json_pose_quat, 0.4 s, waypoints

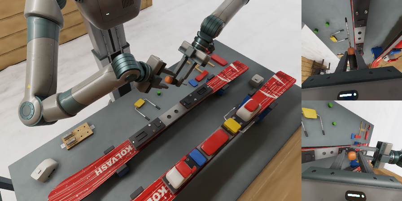R 488 -17 267, 0 71 -71, 0 71 71, 52. L 488 24 229, 0 -67 -75, 100 0 0, 30. Base. Camera 833 -361 801, -48 33 -81, 62 78 -4
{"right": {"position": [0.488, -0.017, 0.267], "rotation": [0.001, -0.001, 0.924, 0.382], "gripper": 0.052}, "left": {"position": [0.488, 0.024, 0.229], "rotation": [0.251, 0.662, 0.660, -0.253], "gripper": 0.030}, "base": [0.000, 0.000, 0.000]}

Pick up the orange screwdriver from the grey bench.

{"right": {"position": [0.488, -0.003, 0.252], "rotation": [0.001, 0.000, 0.924, 0.382]}, "left": {"position": [0.488, 0.024, 0.230], "gripper": 0.000}}
